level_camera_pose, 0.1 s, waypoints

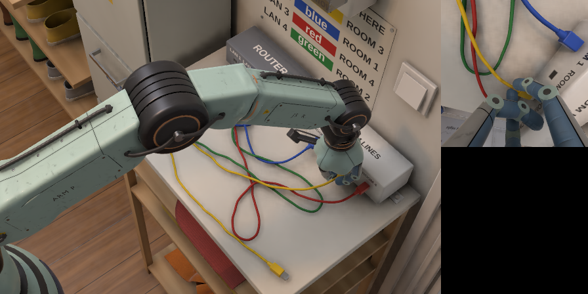R 235 1108 709, 10 99 8, 79 -13 61, 15, tips 0 28 103, 9 0 147, -8 0 147. Base. Camera 1149, 0 82 58, 100 0 0
R559777427510599508579487561015t500500500i500500500m500500500 B500500500

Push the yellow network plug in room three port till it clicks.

R562777429511599508578487561018t500500499i494510500m504512499 B500499500
